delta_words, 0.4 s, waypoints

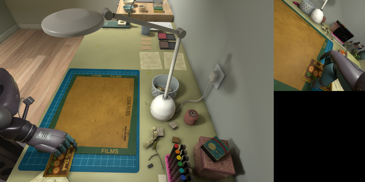R -273 566 237, 0 100 0, 100 0 0, 55, tips 15 -1 125, 15 94 126, 6 44 74, -10 40 66, -21 39 60. Camera 1350, 1 73 69, 100 -2 0

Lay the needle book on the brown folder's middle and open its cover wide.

R right 2 down 13 near 2 ccw 1t500500500i500500500m500500499r500500500l500500500
